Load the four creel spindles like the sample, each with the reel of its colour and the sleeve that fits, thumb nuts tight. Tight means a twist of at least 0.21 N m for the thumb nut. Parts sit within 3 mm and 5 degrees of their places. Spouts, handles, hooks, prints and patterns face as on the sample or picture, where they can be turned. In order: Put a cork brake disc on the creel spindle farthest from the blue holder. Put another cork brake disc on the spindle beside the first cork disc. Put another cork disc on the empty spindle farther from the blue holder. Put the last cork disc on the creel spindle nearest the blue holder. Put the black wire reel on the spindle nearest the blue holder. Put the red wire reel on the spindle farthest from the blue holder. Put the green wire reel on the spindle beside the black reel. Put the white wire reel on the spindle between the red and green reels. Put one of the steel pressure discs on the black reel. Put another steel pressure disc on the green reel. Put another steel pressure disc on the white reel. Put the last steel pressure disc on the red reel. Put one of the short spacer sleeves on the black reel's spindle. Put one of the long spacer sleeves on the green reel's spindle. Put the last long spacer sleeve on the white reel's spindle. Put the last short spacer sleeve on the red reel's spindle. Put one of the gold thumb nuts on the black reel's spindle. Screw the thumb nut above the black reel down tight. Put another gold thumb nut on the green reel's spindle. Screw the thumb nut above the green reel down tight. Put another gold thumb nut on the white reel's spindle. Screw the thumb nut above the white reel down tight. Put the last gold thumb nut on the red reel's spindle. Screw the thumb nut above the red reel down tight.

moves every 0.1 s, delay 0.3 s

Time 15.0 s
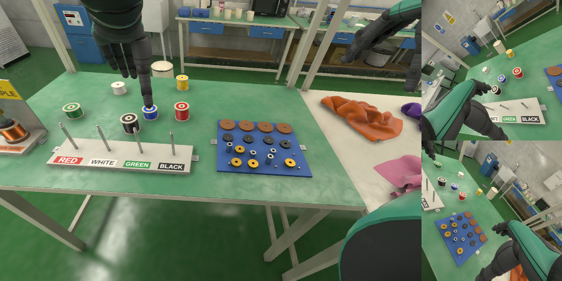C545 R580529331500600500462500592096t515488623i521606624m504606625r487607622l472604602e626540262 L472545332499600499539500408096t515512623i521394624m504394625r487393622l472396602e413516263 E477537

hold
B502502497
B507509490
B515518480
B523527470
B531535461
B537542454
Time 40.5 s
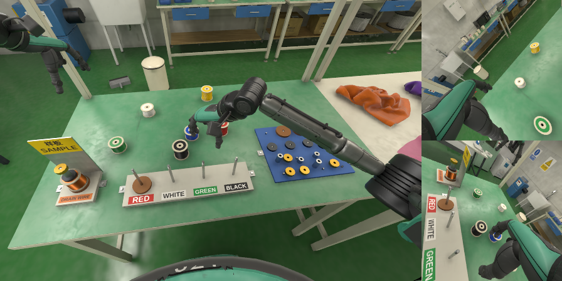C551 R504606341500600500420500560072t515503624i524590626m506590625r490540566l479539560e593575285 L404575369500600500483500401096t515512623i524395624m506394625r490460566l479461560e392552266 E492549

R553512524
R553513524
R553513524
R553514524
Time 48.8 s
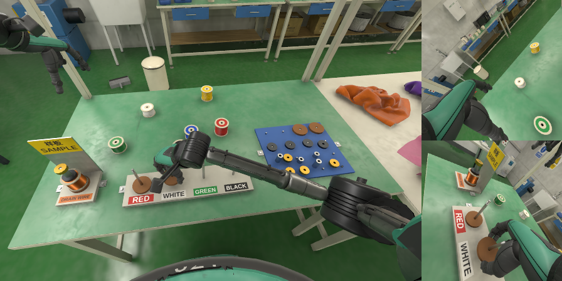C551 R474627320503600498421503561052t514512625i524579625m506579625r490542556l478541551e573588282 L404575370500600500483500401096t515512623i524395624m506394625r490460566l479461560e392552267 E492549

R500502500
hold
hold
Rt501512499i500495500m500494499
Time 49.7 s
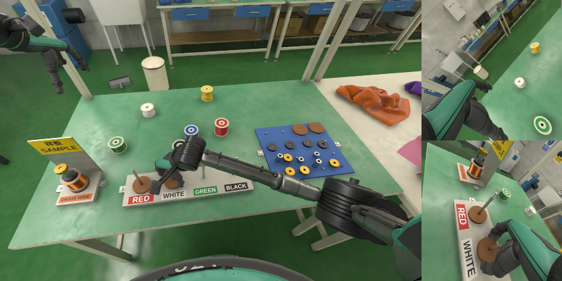C551 R473633320506600496421507561054t514510625i524579625m506579625r490542556l478541551e571589282 L404575370500600500483500401096t515512623i524395624m506394625r490460566l479461560e392552267 E492549

Rt500495500i500508500m500508500r500499501l500499501
Rt500493500i500512500m500512500r500497503l500499504
Rt500496500i499512500m500512500r500499506l500499503
Ri499510500m500510500r500499505l501498504
R500498500500500500500t501500500l501498503
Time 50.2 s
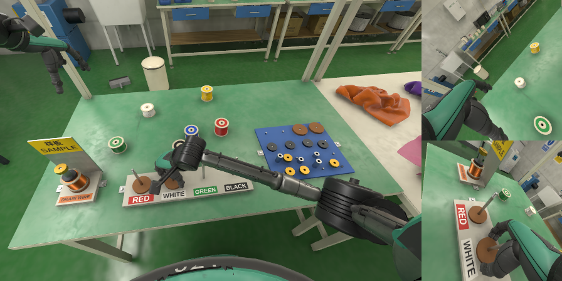C551 R473633320506600496421507561059t514508625i524582625m506582625r490542556l478541551e571589282 L404575370500600500483500401096t515512623i524395624m506394625r490460566l479461560e392552267 E492549

R501481500502500503500r500500502l501499503
R502462500504500506500i500497500m500501501r500500502e512493505
R507448502504500505500i501495500m500496501r500500502l501500502
R513446505502501502500m500495500r500500502
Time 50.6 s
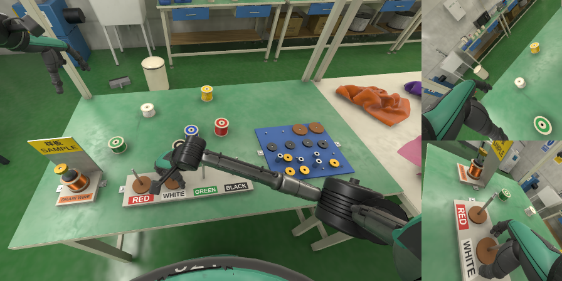C551 R473633320506600496421507561076t515504625i523595625m506594625r490540562l478539556e571589282 L404575370500600500483500401096t515512623i524395624m506394625r490460566l479461560e392552267 E492549

R524452510r500500502
R534461516i500499500m500498500l500500501
R544474521
R549484523
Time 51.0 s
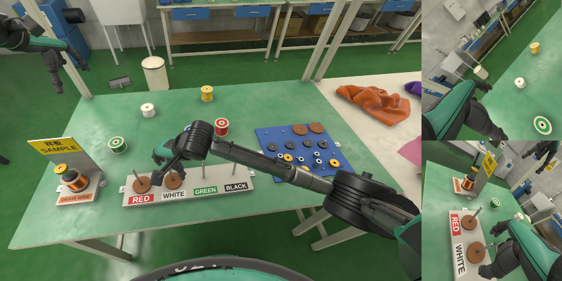C551 R476615321500600501421500561073t515503625i524591625m506592626r490540565l479539559e575585285 L404575370500600500483500401096t515512623i524395624m506394625r490460566l479461560e392552267 E492549

R552494524500501500500
R552499524
R552503525499501500500
R552505525499501500500
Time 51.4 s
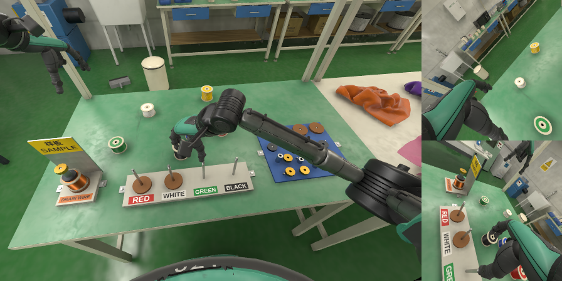C551 R492603328500600500421500562072t515503625i524590625m506590625r490540566l479539560e587579285 L404575369500600500483500401096t515512623i524395624m506394625r490460566l479461560e392552266 E492549

R552507525500502500500
R551508524
R551509524
R551510524500501500500
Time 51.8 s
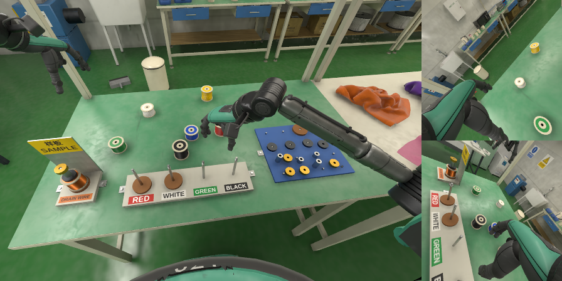C551 R513604338500600500422500563072t515503625i524590625m506590625r490540566l479539560e602573280 L404575370500600500483500401096t515512623i524395624m506394625r490460566l479461560e392552267 E492549

R551511524
R551512524500502499500
R551512524
R551513524500501500500
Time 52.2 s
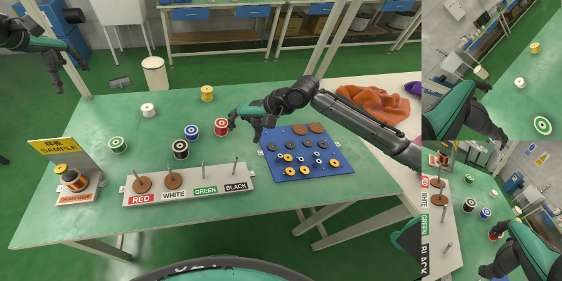C551 R533607348500600500423499564072t515503625i524590625m506590625r490540566l479539560e611566274 L404575370500600500483500401096t515512623i524395624m506394625r490460566l479461560e392552267 E492549

R551514524500501500500
R551514524
R550514524
R549514523500501500500
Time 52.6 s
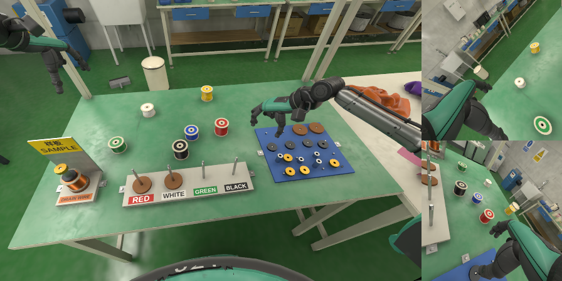C551 R553612357500600500424500565072t515503625i524590625m506590625r490540566l479539560e615563271 L404575370500600500483500401096t515512623i524395624m506394625r490460566l479461560e392552266 E492549

R549516523
R549517523501501499500
R547520522501501499500
R542523520
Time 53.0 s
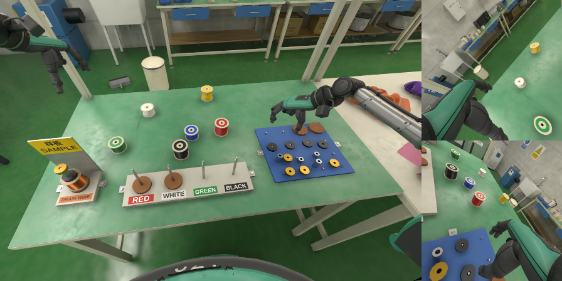C551 R574618367500600500425500566072t515503625i524590625m506590625r490540566l479539560e614564272 L404575370500600500483500401096t515512623i524395624m506394625r490460566l479461560e392552266 E492549

R528526514
R515526508
R505521503
R502514500
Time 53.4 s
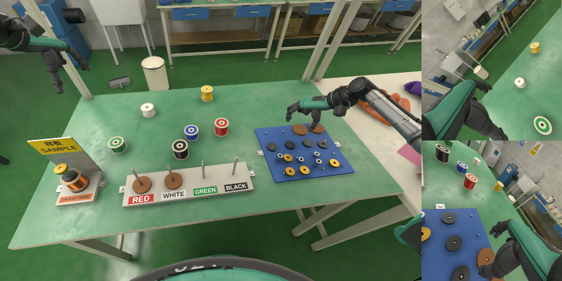C551 R592626375499600500426500567072t515503625i524590625m506590625r490540566l479539560e608566279 L404575370500600500483500401096t515512623i524395624m506394625r490460566l479461560e392552267 E492549

hold
hold
R500500500
hold
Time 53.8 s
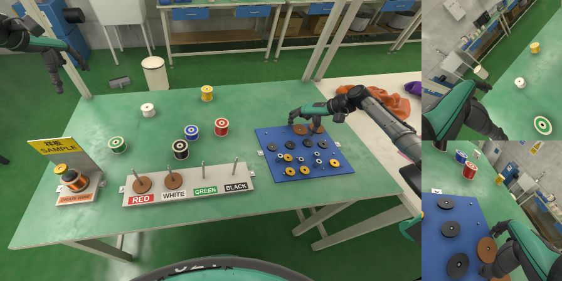C551 R596635377500600500426500567072t515503625i524590625m506590625r490540566l479539560e602568284 L404575369500600500483500401096t515512623i524395624m506394625r490460566l479461560e392552266 E492549

hold
R500500500t500504500i500494500m500495500
hold
Rm500500499
Rt500504500i500495500m500501500
Rt500504500i500495500
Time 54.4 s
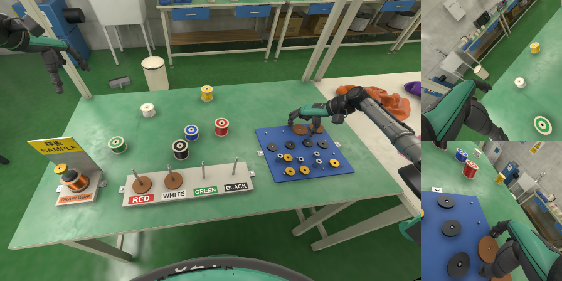C551 R596635377500600500426500567069t515504625i524587625m506589626r490540566l479539560e602568284 L404575370500600500483500401096t515512623i524395624m506394625r490460566l479461560e392552267 E492549

Rt500504500i500495500
Rt500504500i500495500
Rt500504500i500495500
Rt500504500i500499500
Rt500504500
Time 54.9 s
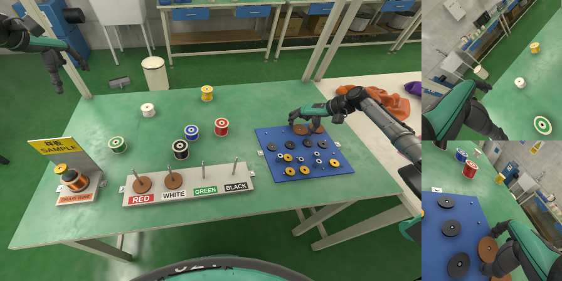C551 R596635377500600500426500567062t515508624i524581625m506590626r490540566l479539560e602568284 L404575370500600500483500401096t515512623i524395624m506394625r490460566l479461560e392552267 E492549

Ri500498500m500498500
Rt500508500i499495500m500495500r500501498l500501498
Rt501514499i499491499m500492499r500500497l501500497
Rl501501497
R500496499t501514498i499490499m500492499r500500497l501501497
R500487499i499489499m500494499r500500497
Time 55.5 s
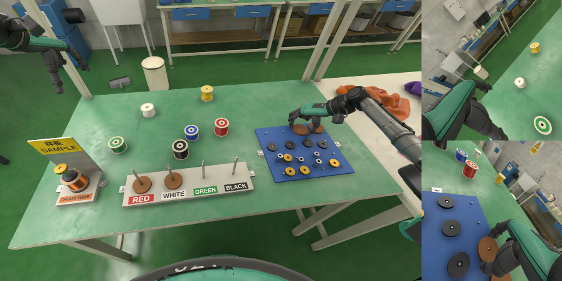C551 R596635377500600500426500567058t515512625i524580625m506589626r490540565l478539559e602568284 L404575370500600500483500401096t515512623i524395624m506394625r490460566l479461560e392552267 E492549

R493477496500499500500t501514499i499487499m500496500l500500498e515492490
R480470489500497500500t502514498r500500497l500500498
R467470481500495501500
R457473476500494501500r500501497l500501498
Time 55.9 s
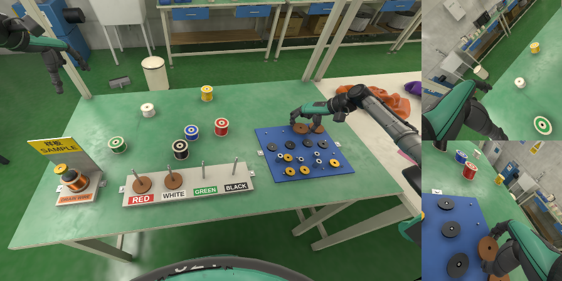C551 R596630377500600500426500567052t514514624i524580626m506582625r490540561l479540555e605566282 L404575369500600500483500401096t515512623i524395624m506394625r490460566l479461560e392552266 E492549

R453478473500494501500
R451481472499493500500
R451482472499493501500m500498499r500501498l500501498
R450483472499493501500
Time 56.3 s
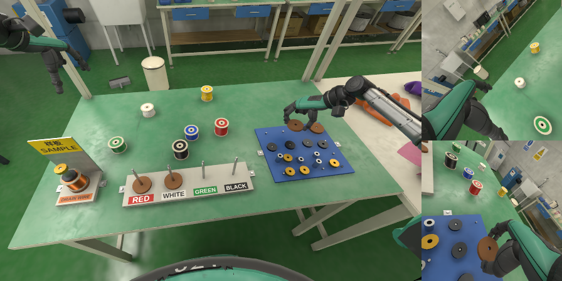C551 R580620368501600501421500561052t515513624i524579626m506581625r490541558l478541553e613564274 L404575370500600500483500401096t515512623i524395624m506394625r490460566l479461560e392552267 E492549

R450483472500492501500
R451484472500492500500t503514499r500502499
R451484472500492500500
R450484472499492501500e496501506
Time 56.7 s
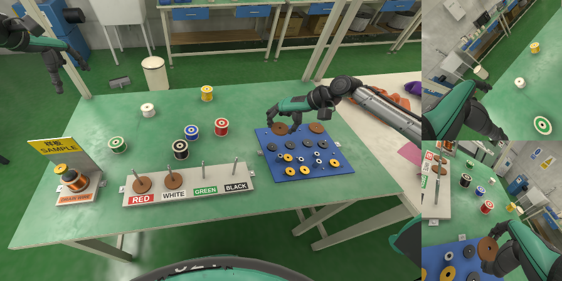C551 R563614359500600500416500554052t515513624i524579626m506581625r490542556l478542551e616562271 L404575369500600500483500401096t515512623i524395624m506394625r490460566l479461560e392552267 E492549

R450485472499491501500
R450486472500491500500
R450487472500492500500
R450488472500492501500
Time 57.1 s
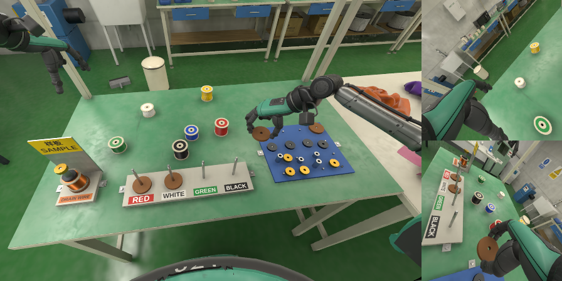C551 R543608348500600500410500544052t516513625i524579626m506581624r490543556l478542551e615563271 L404575370500600500483500401096t515512623i524395624m506394625r490460566l479461560e392552267 E492549

R450489471499493501500
R449491471499493501500
R450494472500494500500
R453500474500494500500
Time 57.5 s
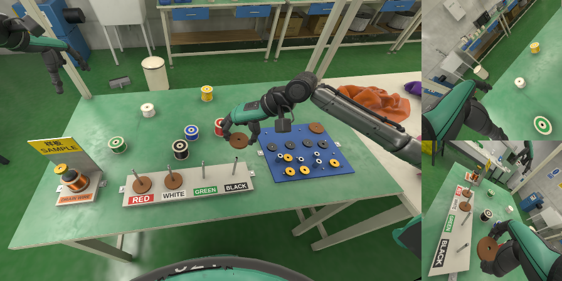C551 R523603336500600500406500534052t516513625i524579626m506581624r490543556l478542551e610566276 L404575370500600500483500401096t515512623i524395624m506394625r490460566l479461560e392552267 E492549

R461508478500495500500
R474516485500496501500
R487516492
R496510497
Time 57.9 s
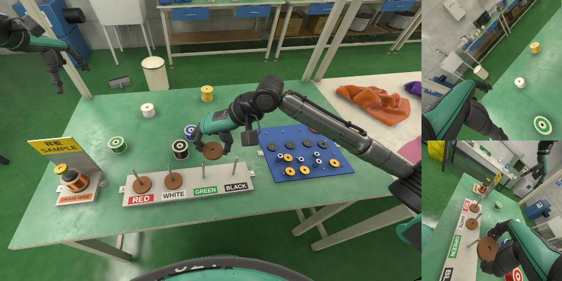C551 R504601326500600500403500526052t516513625i524579626m506581624r490543556l478542551e600572282 L404575370500600500483500401096t515512623i524395624m506394625r490460566l479461560e392552267 E492549

R500502499500500500500
R501500500
hold
hold
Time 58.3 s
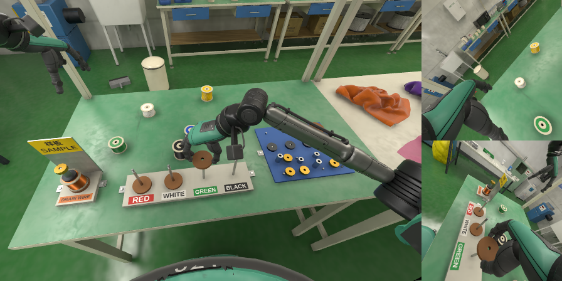C551 R498607323500600500403500524052t516513625i524579626m506581624r490543556l478542551e596576282 L404575370500600500483500401096t515512623i524395624m506394625r490460566l479461560e392552267 E492549

R501502500
R501503500
R500504501
R499504502
R500506501500503500500
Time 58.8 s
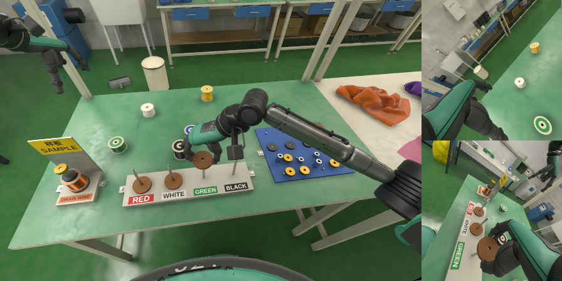C551 R499607323500600500403500523052t516513625i524579626m506581624r490543556l478542551e596576282 L404575370500600500483500401096t515512623i524395624m506394625r490460566l479461560e392552267 E492549

R501507499500506500500
R501508499500512500500t501515498i498488498m500499501
R500507500500517500500
R499506500500520500500
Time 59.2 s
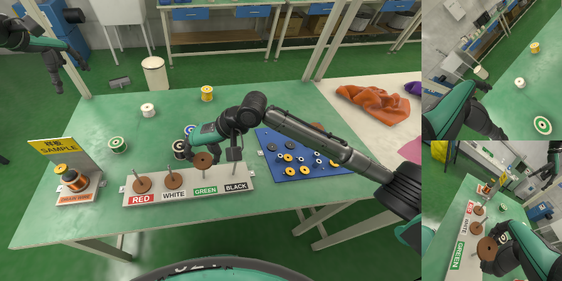C551 R499609323500600500403500526052t516513625i524579626m506580624r490543556l478542551e596576282 L404575370500600500483500401096t515512623i524395624m506394625r490460566l479461560e392552267 E492549

R499506499500520500500
R500511499501517500500
R501518500501514499500
R500527500500508499500
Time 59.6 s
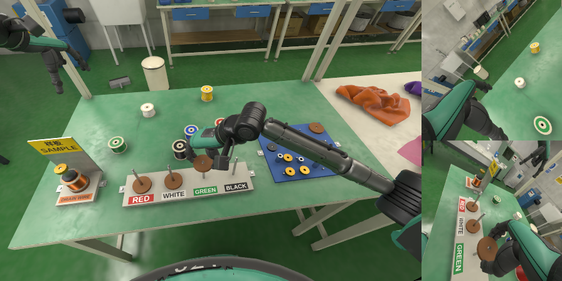C551 R499612323500600500412500547052t516513625i524579626m506581625r490543556l478542551e596578279 L404575370500600500483500401096t515512623i524395624m506394625r490460566l479461560e392552267 E492549

R500534500
R499536500498500497500
R499532501496500495500
R498523501496500495500
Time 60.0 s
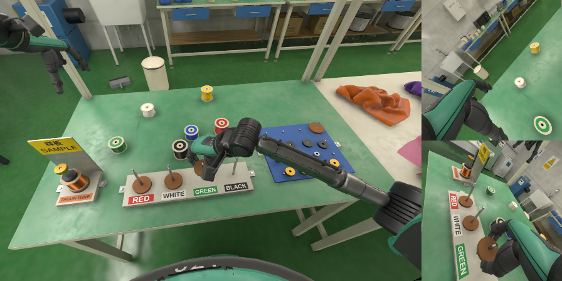C551 R499620323500600500421500561052t515513624i524579626m506581625r490543556l478542551e595582275 L404575370500600500483500401096t515512623i524395624m506394625r490460566l479461560e392552267 E492549

R499515501
R500507500500500499500
hold
hold
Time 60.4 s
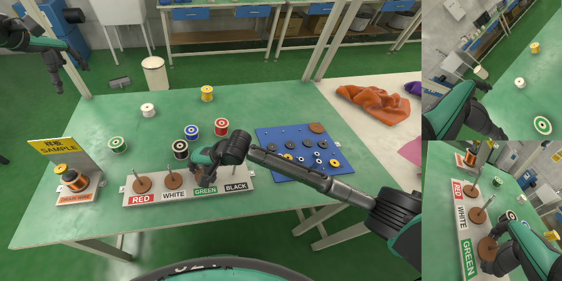C551 R499632323506600495421508561052t515513624i524579626m506581625r490543556l478542551e592585274 L404575369500600500483500401096t515512623i524395624m506394625r490460566l479461560e392552266 E492549

hold
Rt501508500i499494500
Rt500501500i500501500m500501500
Rt500499500
Rt500499500i500502500m500502500
Rt500498500i500502500m500503500
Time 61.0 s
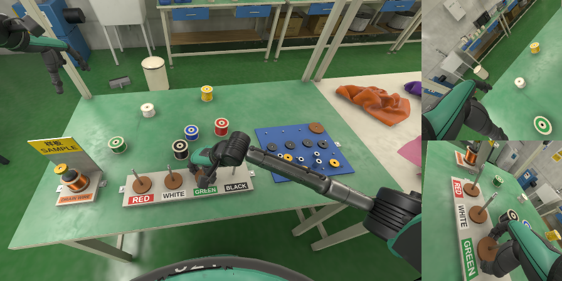C551 R498633323506600496421507561052t515513624i524579626m506580625r490543556l478542551e591585274 L404575370500600500483500401096t515512623i524395624m506394625r490460566l479461560e392552267 E492549

Rt500498500i500504500m500504500
Rt500492500i500511500m500510500r500498504l500499503
Rt500494500i500512500m500511500
Ri500512499m500511500r500498507l501498506
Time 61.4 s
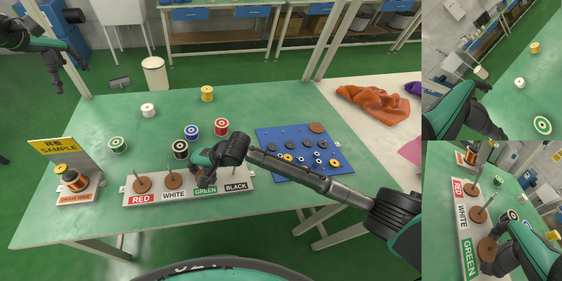C551 R498633323506600496421507561056t515510625i524580626m506582625r490543556l478542551e591585274 L404575370500600500483500401096t515512623i524395624m506394625r490460566l479461560e392552267 E492549

Ri500508499l501499503
R501490500501500501500i500503499m501505500r500500503l500500502
R501470500503501505500i500497501r500500502l500500502
R504452502504502506500i500495501m500498501r500500502
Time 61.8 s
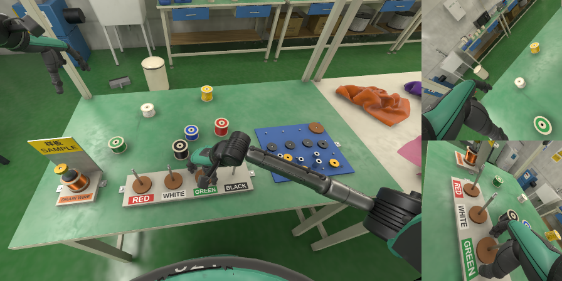C551 R498633323506600496421507561072t515504625i524592625m506591625r490541560l478540554e591585274 L404575370500600500483500401096t515512623i524395624m506394625r490460566l479461560e392552267 E492549

R510445504503503504500m500495501
R519448508501504501500m500495500r500500502l500500502e516480510
R530456515500504500500
R541468521499505499500
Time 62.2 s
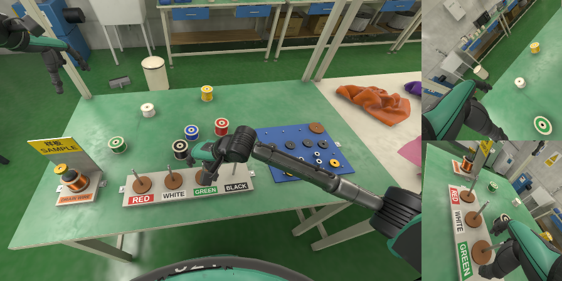C551 R499623323501600499422501562075t515503625i524592626m507595625r490541564l478540557e594584274 L404575369500600500483500401096t515512623i524395624m506394625r490460566l479461560e392552266 E492549

R549481524499505500500
R552491525500505500500
R553498526500506500500
R553503526500506500500
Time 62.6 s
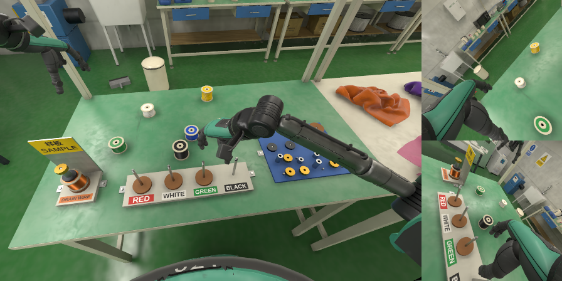C551 R510605329500600500425500567072t515503625i524590626m507590625r490541566l478540559e603575276 L404575370500600500483500401096t515512623i524395624m506394625r490460566l479461560e392552267 E492549

R553506526500507500500
R553508526500507500500
R552509526500507500500
R552510526500506499500
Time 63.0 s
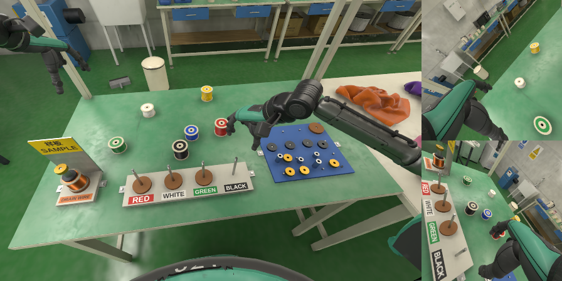C551 R531603339500600500431500572072t515503625i524590626m507590625r490541566l478540559e614566270 L404575370500600500483500401096t515512623i524395624m506394625r490460566l479461560e392552267 E492549

R552512525500506499500
R552512526500507500500
R552513526500507500500
R552513526501506500500
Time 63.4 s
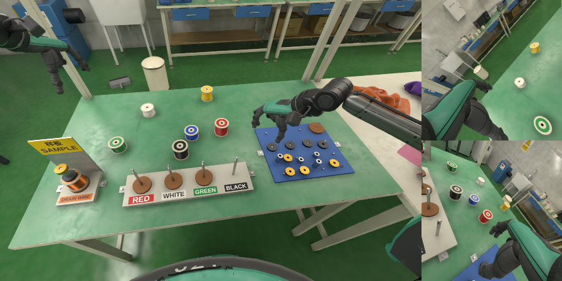C551 R552607349500600500437500578072t515503625i524590626m507590625r490541566l478540559e620558265 L404575370500600500483500401096t515512623i524395624m506394625r490460566l479461560e392552267 E492549

R552514525501506499500
R551515525500506499500
R550515525500506500500
R550516525500506500500
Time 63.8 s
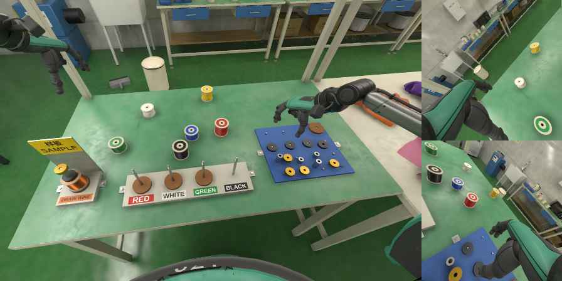C551 R573612360500600500445500583072t515503625i524590626m507590625r490541566l478540559e622557264 L404575370500600500483500401096t515512623i524395624m506394625r490460566l479461560e392552267 E492549

R551517525501505499500
R549520525501505499500
R547523523501504499500
R536525518500504499500
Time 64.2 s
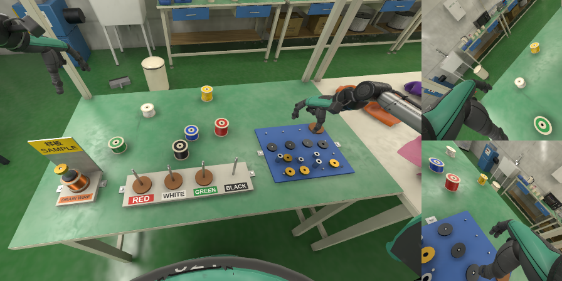C551 R593618369499600500452500587072t515503625i524590626m507590625r490541566l478540559e619560267 L404575370500600500483500401096t515512623i524395624m506394625r490460566l479461560e392552266 E492549

R523527512
R511525506
R504519502501501499500
R501510500
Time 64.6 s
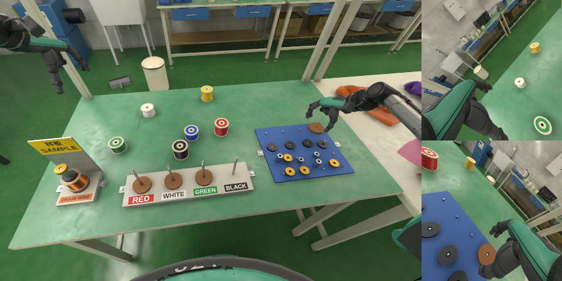C551 R611627378499600500457500590072t515503625i524590626m507590625r490541566l478540559e610565277 L404575370500600500483500401096t515512623i524395624m506394625r490460566l479461560e392552266 E492549

hold
hold
hold
Rt500502500i500499500m500497500
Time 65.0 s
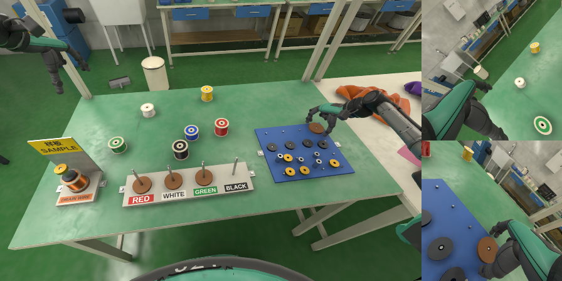C551 R614635380500600500458500591072t515503625i524590626m507590625r490541566l478540559e606567281 L404575370500600500483500401096t515512623i524395624m506394625r490460566l479461560e392552266 E492549

Rt500504500i500496500m500495500
Rm500495500
Rt500504500i500497500m500495500
Rt500504500i500496500m500495500
Rt500504500m500495500
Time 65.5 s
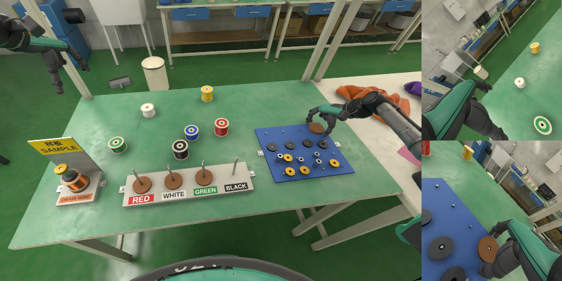C551 R614635380500600500458500591069t515504625i524589626m507588625r490541566l478540559e606567280 L404575370500600500483500401096t515512623i524395624m506394625r490460566l479461560e392552267 E492549

Rt500504500i500496500m499500500
Rt500504500i500502500m500501500
R500501499t500504500
Rt500504500
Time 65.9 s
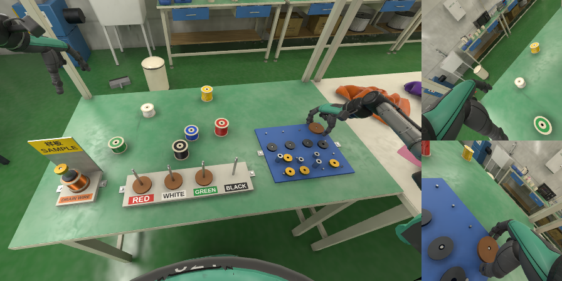C551 R614635380500600500458500591061t515508624i524585626m507583625r490541566l478540559e606567280 L404575370500600500483500401096t515512623i524395624m506394625r490460566l479461560e392552267 E492549

Rt500505500
hold
Ri500501500
Rt500504500
